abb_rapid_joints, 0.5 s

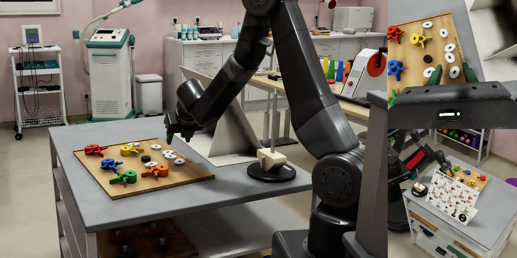R joints -42 37 104 -82 18 104, 548 332 94, 63 15 -76, 24 -97 0, 50. Torso joints 460. Base. Camera -787 415 528, 95 -9 -29, -10 -100 0
MoveAbsJ [-41.7,36.8,103.9,-82.3,18.0,103.9], vmax, fine, tool0;
g_MoveTo 50.4;
Set_torso [459.6];
Set_base [0.0,0.0,0.0];

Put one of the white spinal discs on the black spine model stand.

MoveAbsJ [-39.4,39.5,104.6,-93.5,16.4,114.3], vmax, fine, tool0;
g_MoveTo 60.4;
